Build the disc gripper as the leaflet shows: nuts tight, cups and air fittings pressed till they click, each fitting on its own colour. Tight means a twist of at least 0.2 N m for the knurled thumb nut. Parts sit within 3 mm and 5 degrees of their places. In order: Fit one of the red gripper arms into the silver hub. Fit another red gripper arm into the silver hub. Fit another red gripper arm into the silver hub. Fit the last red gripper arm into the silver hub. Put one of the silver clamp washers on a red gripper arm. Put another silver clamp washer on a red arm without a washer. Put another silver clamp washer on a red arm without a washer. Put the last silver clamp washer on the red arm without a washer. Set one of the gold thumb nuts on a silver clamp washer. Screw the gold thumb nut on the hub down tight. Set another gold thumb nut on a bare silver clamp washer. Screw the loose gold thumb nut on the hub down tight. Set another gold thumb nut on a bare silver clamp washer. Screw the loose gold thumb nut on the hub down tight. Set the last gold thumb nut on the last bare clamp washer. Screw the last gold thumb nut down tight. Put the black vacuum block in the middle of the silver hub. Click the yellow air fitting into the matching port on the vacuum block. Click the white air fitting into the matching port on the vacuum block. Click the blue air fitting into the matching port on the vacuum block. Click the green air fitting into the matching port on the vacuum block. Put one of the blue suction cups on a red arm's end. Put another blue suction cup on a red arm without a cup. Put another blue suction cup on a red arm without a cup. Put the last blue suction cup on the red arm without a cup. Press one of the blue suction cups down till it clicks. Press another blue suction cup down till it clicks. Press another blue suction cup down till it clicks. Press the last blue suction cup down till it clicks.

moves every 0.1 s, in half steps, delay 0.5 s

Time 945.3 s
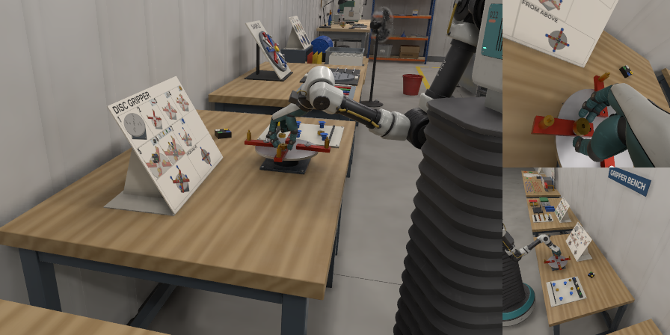C521 R526603568501600500415500553029t515525625i524569625m506569626r490542559l478539553e619584547

R499496497498386499500r500500502
R499496497498384499500l501500502
R499496497496380499500r500499501
R501494498496382499500r500499501
R501494496497390498500
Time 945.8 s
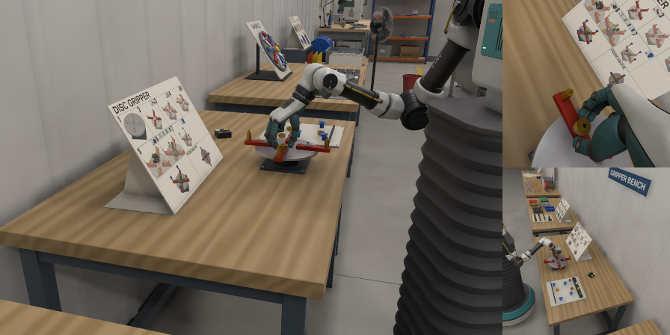C521 R526603568500600501408501461030t515524625i524569625m506570626r490541564l478539557e624578577

R502494494498402499500
R502494494498438499500
R504494498498472499500
R506494499
hold
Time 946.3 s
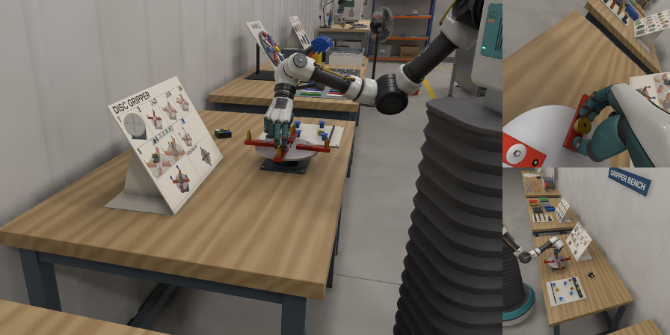C521 R526604568500600501481501402030t515524625i524569625m506570626r490540566l479539559e607568583

hold
hold
hold
R499498497
hold
